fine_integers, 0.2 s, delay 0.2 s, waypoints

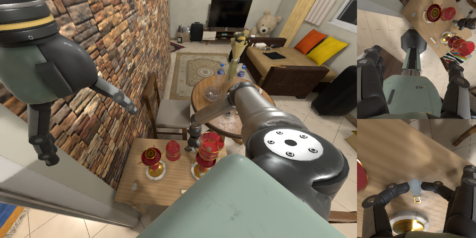R 421 -436 9, -1 -2 -100, -20 -98 2, 20, tips 0 -22 129, 23 91 138, 0 16 130, -23 89 140. L 336 -28 671, 0 0 -100, 0 -100 0, 126, tips 0 76 145, 23 -74 147, 0 -74 147, -23 -74 147. Base. Camera 116 -52 861, 52 -42 -74, -63 -78 0
42126,-43619,948,31032,-3081,-158,1988,0,-2187,12859,2303,9132,13837,0,1571,12997,-2303,8908,13991,33586,-2850,67066,-31395,0,48,12610,0,7573,14486,2303,-7403,14656,0,-7404,14656,-2303,-7404,14655,0,0,0

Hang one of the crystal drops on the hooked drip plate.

42605,-41435,8948,31075,-3121,-150,579,0,-1837,12742,2303,8879,14004,0,1124,12845,-2303,9125,13867,33567,-2789,67097,-31406,-2,26,12610,0,7574,14486,2303,-7403,14656,0,-7404,14655,-2303,-7404,14655,-33,-36,1
